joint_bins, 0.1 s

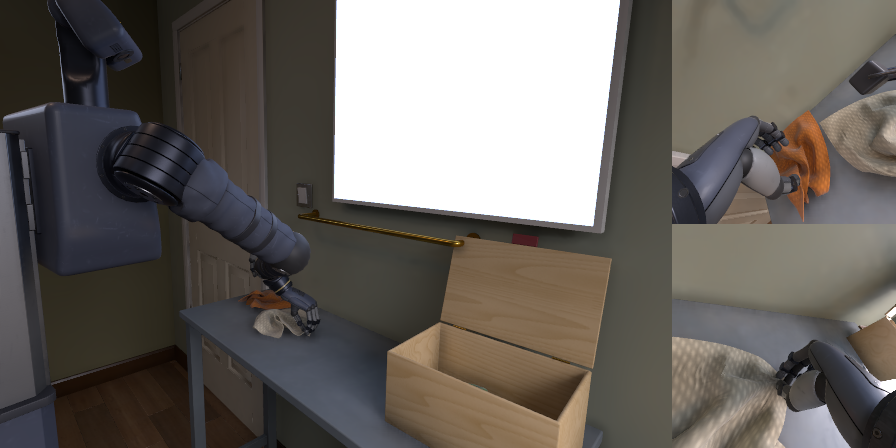R joints 56 3 -91 60 27 -91 122, 569 -52 14, 2 -2 -100, 59 -81 3, 0, tips 15 44 121, 21 59 124, 5 58 124, -13 56 122, -27 57 109. L joints 79 43 -105 86 54 -37 48, 627 207 128, 0 0 -100, -96 28 0, 45, tips 15 -17 124, 21 -77 125, 4 -77 125, -12 -78 121, -28 -79 109. Torso joints 800. Camera -224 -815 506, 77 62 -15, 63 -77 1

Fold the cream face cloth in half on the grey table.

129 132 127 132 127 133 122 0 128 128 128 128 128 128 128 128 128 128 128 128 128 128 128 128 128 128 128 128 128 128 120 128 128 128 128 128 128 128 128 128 128 128 128 128 128 128 128
